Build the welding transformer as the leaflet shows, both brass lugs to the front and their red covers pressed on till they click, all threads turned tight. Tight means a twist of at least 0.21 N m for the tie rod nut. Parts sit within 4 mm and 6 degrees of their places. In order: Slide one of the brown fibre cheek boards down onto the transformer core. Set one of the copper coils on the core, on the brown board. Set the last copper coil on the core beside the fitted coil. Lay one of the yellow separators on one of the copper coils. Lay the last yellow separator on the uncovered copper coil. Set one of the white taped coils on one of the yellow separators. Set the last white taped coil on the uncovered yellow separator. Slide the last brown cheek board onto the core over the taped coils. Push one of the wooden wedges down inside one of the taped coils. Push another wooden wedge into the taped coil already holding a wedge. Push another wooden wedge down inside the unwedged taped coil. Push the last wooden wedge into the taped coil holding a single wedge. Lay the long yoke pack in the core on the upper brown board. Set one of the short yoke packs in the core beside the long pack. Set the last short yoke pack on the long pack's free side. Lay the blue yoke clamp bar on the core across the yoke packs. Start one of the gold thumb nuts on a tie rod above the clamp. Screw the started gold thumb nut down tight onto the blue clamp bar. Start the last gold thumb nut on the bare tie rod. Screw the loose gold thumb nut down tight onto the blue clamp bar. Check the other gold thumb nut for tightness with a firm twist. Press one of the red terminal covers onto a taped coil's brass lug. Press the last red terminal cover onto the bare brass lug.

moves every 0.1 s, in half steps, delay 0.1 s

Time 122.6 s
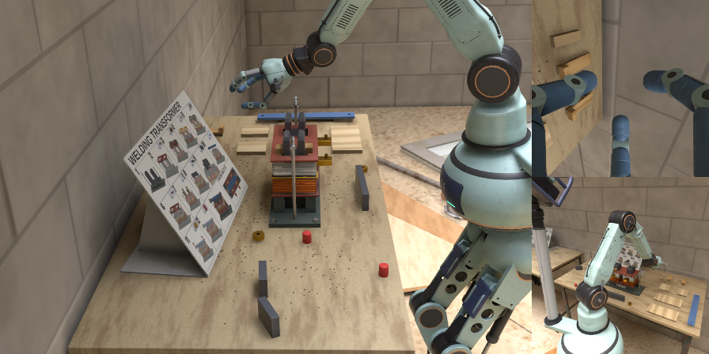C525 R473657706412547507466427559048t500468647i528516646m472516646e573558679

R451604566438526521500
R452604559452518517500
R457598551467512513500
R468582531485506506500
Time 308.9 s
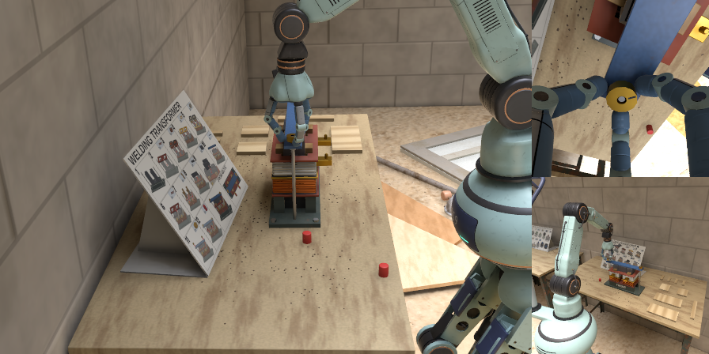C525 R509645608500600500598500482025t500480647i518511647m482511647e587545612

R500500500500546500500t500503499i497498499m502499499
R500500500500588500500t500508497i492496496m506496497
R500500500500606498500t500511496i486493494m510493494
R500500498498610498500t500513494i483492491m513491492
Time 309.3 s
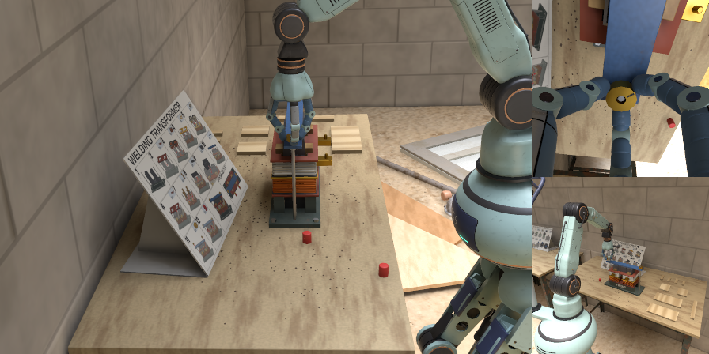C525 R509645608500600501587500450024t500481647i519510647m484510647e587545612

R500500498498610500500i484493492
R500500498500610500500
R500500498500610500500
R500500498500610500500
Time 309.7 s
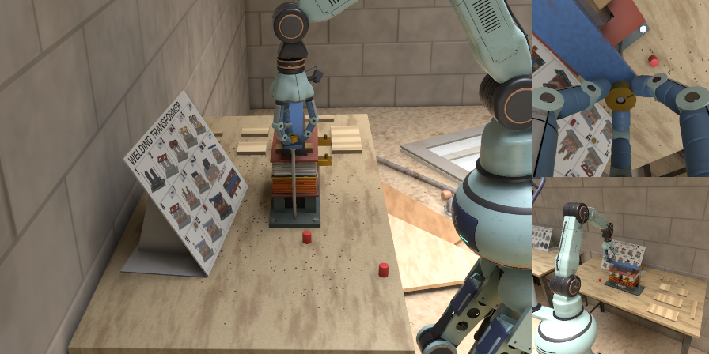C525 R509645609501600500511500401022t500482647i518509647m485510646e586545612

R500498498500610500500
R500498498498610500500
R500500498498608500500
R498498498498610500500
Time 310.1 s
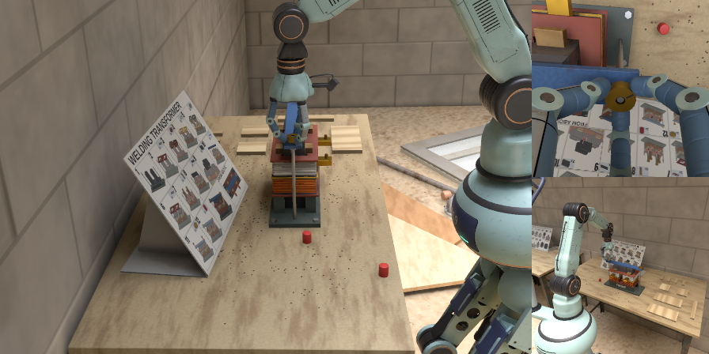C525 R509645609500600500435500424022t500482647i517509646m484510646e587545612

R498498498500610500500i484494493
R498498498500610500500
R498498498498610500500
R498498498498612500500
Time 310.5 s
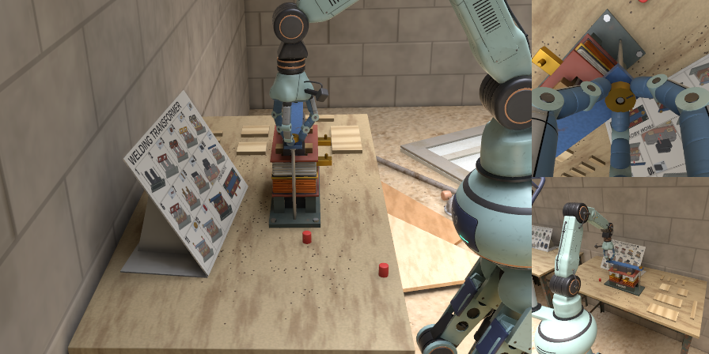C525 R509645609501600500401501486021t500482647i517509647m484509646e586545612

R498498498500612500500
R498498498500610500500
R498498500500610502500
R500498500500610502500
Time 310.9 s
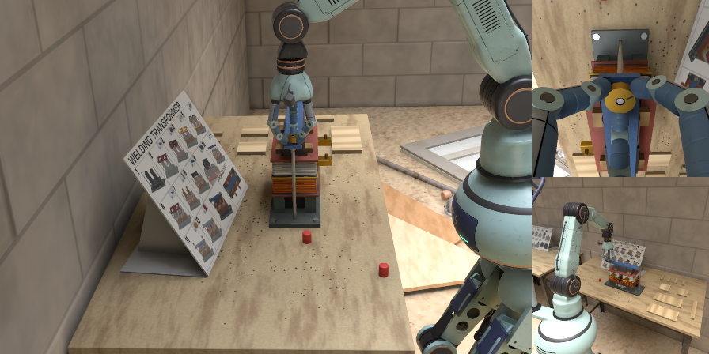C525 R509645608501600500423501564021t500482646i516510647m483509646e586545612

R500498500500610500500
R500498500498610500500
R500498500498610500500
R500498500500610500500
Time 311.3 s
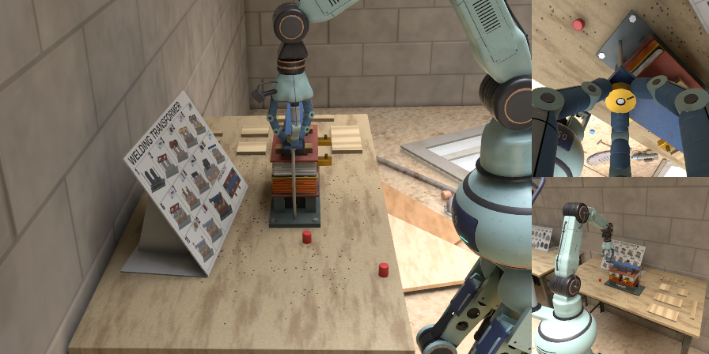C525 R509645608500600500506500600021t500482646i516510647m483510646e587545612

R500498500500608500500
R500498498500608500500
R500498498500610500500
R500498498498602500500
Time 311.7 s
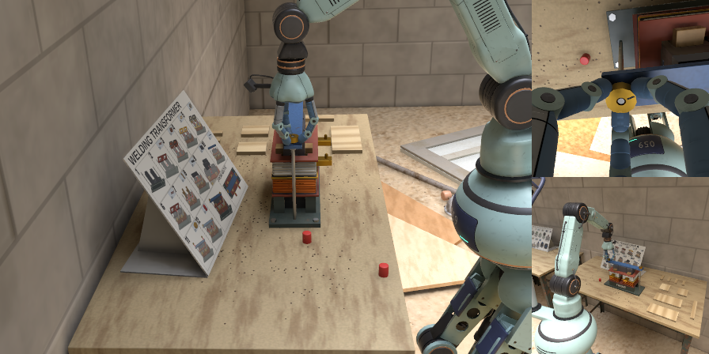C525 R509645608500600501578500563021t500483646i516510647m483510646e586545612

R502498498498564500500
hold
hold
R500498498500500500500
